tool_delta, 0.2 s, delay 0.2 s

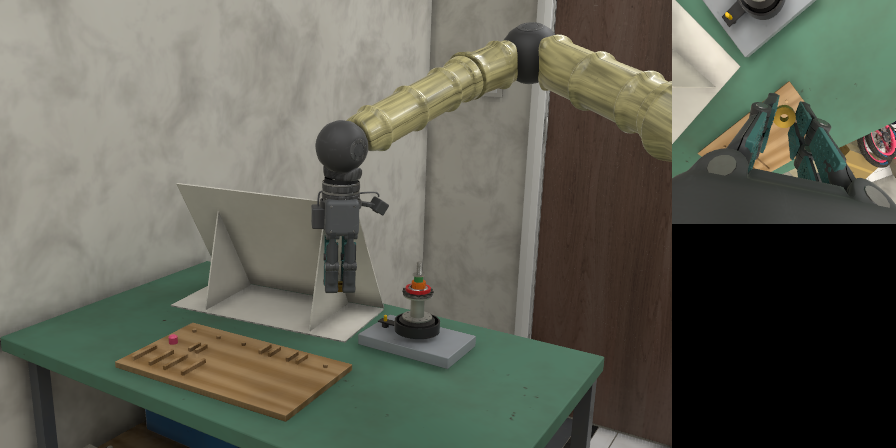R 7 443 1250, -1 100 0, 8 0 -100, 25. Base. Camera 614, 0 27 96, 100 0 0

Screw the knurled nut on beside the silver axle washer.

R589457464500501448494 B500500500
